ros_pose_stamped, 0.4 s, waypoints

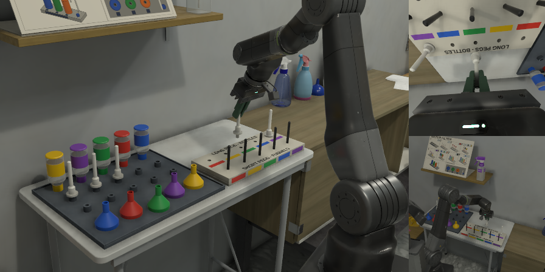R 559 -304 136, 42 -8 -91, 19 98 0, 9. Base. Camera -124 902 641, 51 -76 -39, -82 -57 2
pose: {position: {x: 0.5595, y: -0.3037, z: 0.1364}, orientation: {x: 0.096, y: 0.971, z: -0.020, w: 0.216}}
gripper: {position: 0.0087}
base: {forward: 0.0000, left: 0.0000, turn_left: 0.000}

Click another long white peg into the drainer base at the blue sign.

pose: {position: {x: 0.5300, y: -0.3690, z: 0.1275}, orientation: {x: 0.097, y: 0.971, z: -0.021, w: 0.215}}
gripper: {position: 0.0000}
base: {forward: 0.0002, left: 0.0000, turn_left: 0.000}
